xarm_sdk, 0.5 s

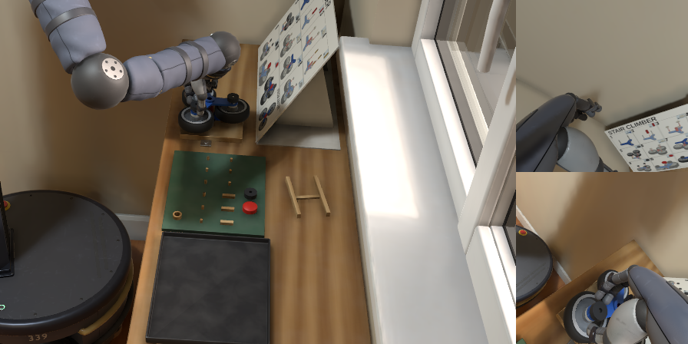R 401 -195 837, 0 0 -100, -12 99 0, 35, tips 15 22 124, 23 72 125, 7 72 125, -10 40 66, -22 39 60. L 610 -23 1313, 0 0 -100, -100 0 0, 96, tips 15 12 123, 21 -106 124, 4 -106 125, -13 -107 122, -28 -104 102. Camera 111 -1605 1815, 24 74 -63, 97 -24 8
right.set_servo_cartesian([401.5, -194.7, 837.3, -179.8, 0.2, -173.4])
right.set_gripper_position(313)
right.move_thumb(14.6, 21.6, 124.0)
right.move_index(23.2, 71.6, 125.0)
right.move_middle(6.5, 72.1, 125.2)
right.move_ring(-9.9, 40.3, 66.0)
right.move_little(-21.5, 38.8, 59.7)
left.set_servo_cartesian([610.2, -23.3, 1312.7, 180.0, 0.1, -89.9])
left.set_gripper_position(850)
left.move_thumb(15.0, 12.0, 123.1)
left.move_index(21.1, -105.7, 124.2)
left.move_middle(4.0, -106.2, 125.3)
left.move_ring(-12.5, -106.9, 121.5)
left.move_little(-28.1, -104.4, 102.2)

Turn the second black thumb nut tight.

right.set_servo_cartesian([401.8, -193.8, 838.1, -180.2, -0.2, -136.0])
right.set_gripper_position(310)
right.move_thumb(14.7, 21.5, 124.0)
right.move_index(23.2, 71.0, 125.0)
right.move_middle(6.6, 72.2, 125.1)
right.move_little(-21.3, 38.7, 59.7)
left.set_servo_cartesian([610.3, -23.0, 1312.6, 179.9, 0.0, -90.0])
